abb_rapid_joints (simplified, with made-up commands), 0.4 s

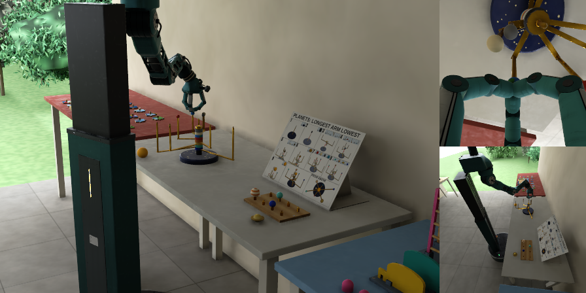R joints -31 44 56 -35 -80 -118, 590 235 204, 1 1 -100, -86 51 0, 0, tips 0 -6 135, 6 4 135, -6 3 135. Torso joints 772. Base. Camera -1252 -1479 769, 73 62 -28, 65 -76 0
MoveAbsJ [-31.0,43.7,56.0,-34.9,-79.7,-118.3], v10, fine, tool0;
g_MoveTo 0.0;
Set_thumb [0.0,-6.1,134.8];
Set_index [6.2,3.6,134.8];
Set_middle [-6.0,3.5,135.0];
Set_torso [772.3];
Set_base [0.0,0.0,0.0];

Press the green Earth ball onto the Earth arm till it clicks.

MoveAbsJ [-31.1,44.3,52.3,-35.1,-77.8,-116.8], v40, fine, tool0;
g_MoveTo 15.6;
Set_thumb [0.0,11.5,120.2];
Set_index [-16.7,-9.3,111.3];
Set_middle [17.0,-9.8,111.4];
Set_base [-0.1,0.0,0.0];
